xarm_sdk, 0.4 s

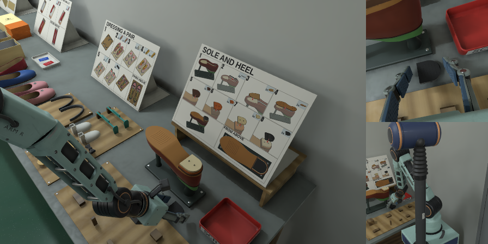R 554 32 33, 62 8 -78, 12 -99 0, 75. Base. Camera 301 -372 797, 44 61 -66, 81 -59 -1
arm.set_servo_cartesian([554.3, 31.8, 33.3, 179.9, -38.9, 7.2])
arm.set_gripper_position(464)
base.move(0.0, 0.0, 0.0)

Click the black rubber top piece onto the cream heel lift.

arm.set_servo_cartesian([553.8, 30.9, 33.2, 179.9, -38.9, 7.2])
arm.set_gripper_position(261)
base.move(0.2, 0.0, 0.0)
